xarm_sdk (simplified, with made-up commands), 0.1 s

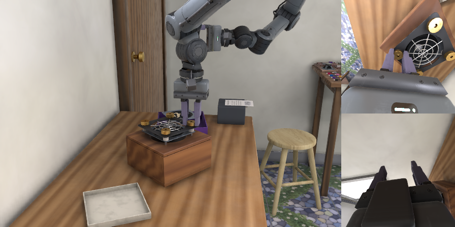R 505 -100 345, 95 33 0, 0 0 -100, 70. L 416 271 153, 0 0 -100, 100 2 0, 25. Base. Camera 219 1211 508, 25 -91 -33, -97 -26 -2
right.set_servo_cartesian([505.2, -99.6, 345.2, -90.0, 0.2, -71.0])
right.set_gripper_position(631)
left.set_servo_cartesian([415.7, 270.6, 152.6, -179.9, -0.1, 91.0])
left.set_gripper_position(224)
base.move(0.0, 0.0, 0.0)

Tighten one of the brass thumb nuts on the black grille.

right.set_servo_cartesian([505.2, -99.2, 345.1, -90.0, 0.2, -71.0])
left.set_servo_cartesian([416.0, 270.9, 152.3, -180.0, -0.1, 91.0])
left.set_gripper_position(0)
base.move(0.1, 0.0, 0.0)
